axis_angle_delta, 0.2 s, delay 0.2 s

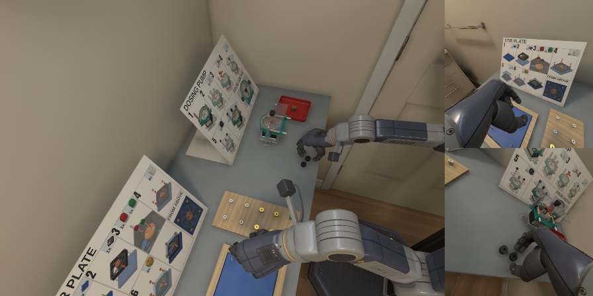R 408 -136 824, 0 0 -100, 97 -25 0, 30, tips 15 24 124, 23 70 125, 6 70 126, -10 40 66, -21 39 60. L 497 285 1017, 37 -31 -88, -64 -77 0, 15, tips 15 -26 124, 15 -68 125, 6 -43 74, -10 -40 66, -21 -39 59. Base. Camera 422 451 1635, 30 -51 -81, -92 -38 -9

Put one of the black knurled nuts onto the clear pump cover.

right position: 0.1 0.3 -0.6; rotation: 0.63 -0.76 -0.17 0.1; gripper: 2.8; thumb: 0.0 0.3 0.0; index: 0.0 -0.2 0.0; middle: 0.0 -0.3 0.0; ring: 0.0 0.0 0.0; little: 0.0 0.0 0.0
left position: 0.0 0.0 0.0; gripper: 1.5; thumb: 0.0 0.0 0.0; index: 0.0 0.1 0.0; middle: 0.0 0.0 0.0; ring: 0.0 0.0 0.0; little: 0.0 0.0 0.0
base: 0.0 0.0 0.0
